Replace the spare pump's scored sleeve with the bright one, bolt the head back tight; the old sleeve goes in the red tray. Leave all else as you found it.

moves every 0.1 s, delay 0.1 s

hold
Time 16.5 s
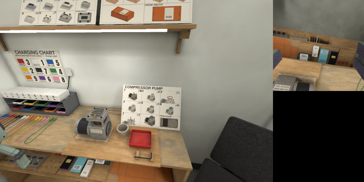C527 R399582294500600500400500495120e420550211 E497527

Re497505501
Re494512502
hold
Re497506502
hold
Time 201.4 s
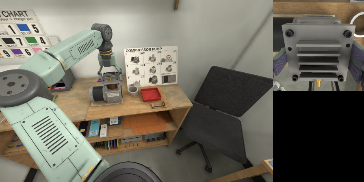C543 R457590382500600500599500516096e426544299 E489542

R500491499
R500491499
R500493500
hold
hold
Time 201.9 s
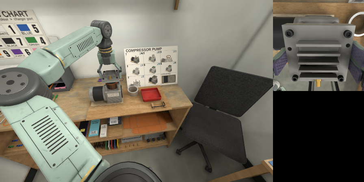C543 R458588382500600500599500516096e427543299 E489542

hold
R505489495
R512482490
R527483479
R540490469
R547495464e496500495
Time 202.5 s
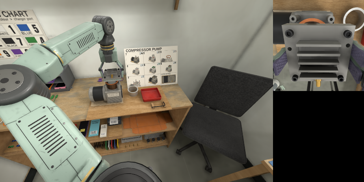C543 R468583374500600500599500516096e427539295 E489542

R547498463e495507500
R542511467
R534524474
R521535483
R511542491
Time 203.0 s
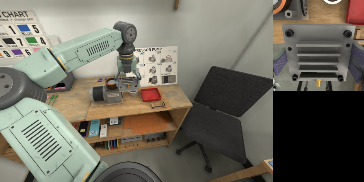C543 R488592359499600500599501516096e425543296 E489542

R504545497
R502545499
R500545500
R500544500
R500540499
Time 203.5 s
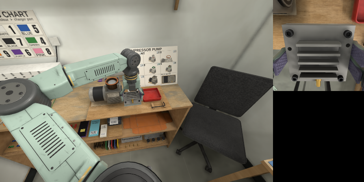C543 R489615358500600500599500516096e422553298 E489542

R500535499
R500525500
R500516500
R500511499
R500509499
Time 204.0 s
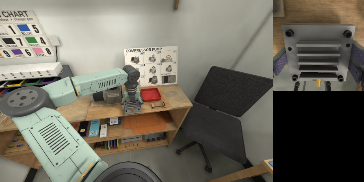C543 R489632358500600500599500516096e421560300 E489542

R500505500
hold
hold
R500501500500500500518
hold
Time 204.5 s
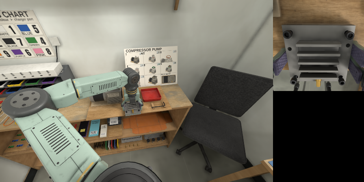C543 R489633358500600500599500516098e421560300 E489542

hold
hold
hold
hold
R500493500
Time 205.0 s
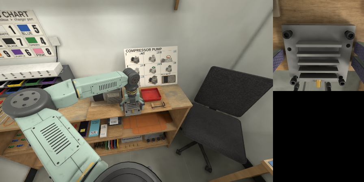C543 R489633358500600500599500516114e421561300 E489542

R500481500
R500467500
R500454500e502482495
R500446500
R500442500
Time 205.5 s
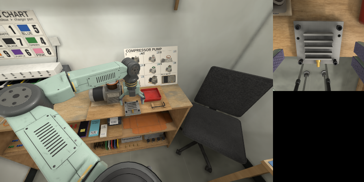C543 R489611358500600500599500516114e422552298 E489542

R498445501500502500500
R496450504500506500500
R492460506499511500482
R489473508499516501500
R485481512500522501500
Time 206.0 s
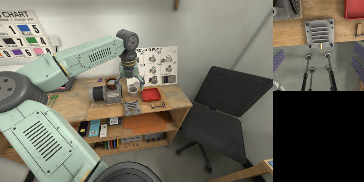C543 R485589361500600500600500497105e424544296 E489542

R480486516500529500500
R475491520500536500500
R472496522500540501500
R471500522500542501500
R470502523500543500500e501504503
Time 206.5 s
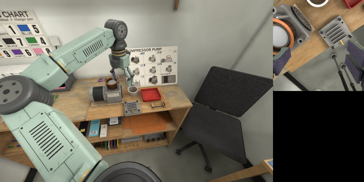C543 R471586372500600500574500433096e424550299 E489542

R471503523500542500500e502501503
R471501522501541501500
R475503519501536501500
R482504514501527501500e503497502
R489503508500516500500e502493498
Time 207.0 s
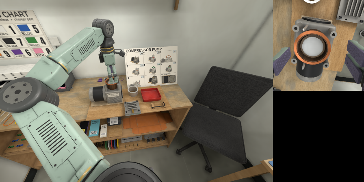C543 R458587382500600500520500402096e425551301 E489542

R495501504500507500500e501495498
R498501502
R500501501501501501500
R500500500
R500499499500500500500
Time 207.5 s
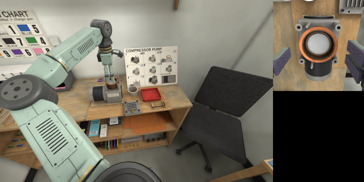C543 R458587382500600500516500401096e425550301 E489542

R500500500
hold
R500505500
R499512500
R499518500
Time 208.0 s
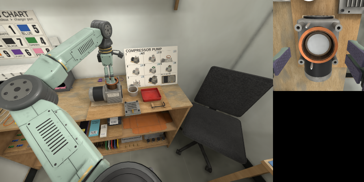C543 R457590382500600500516500401096e425551301 E489542

R500518500
R500513499
R500506499
hold
hold
